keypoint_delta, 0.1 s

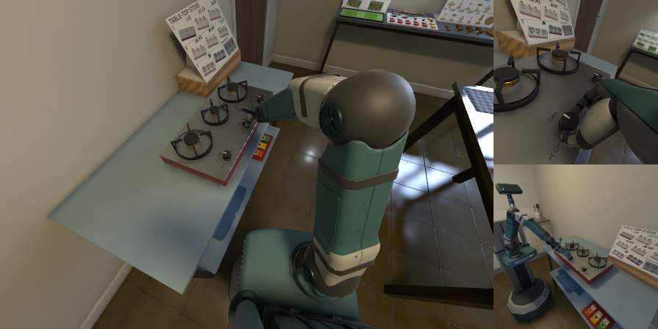R 1 554 582, -43 89 12, 26 0 96, 23, tips 15 21 124, 16 73 126, 6 45 70. Base. Camera 658, 0 84 54, 100 0 0

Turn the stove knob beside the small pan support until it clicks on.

R494490504513507488510507498t500500500i500500500m500499503 B500500500
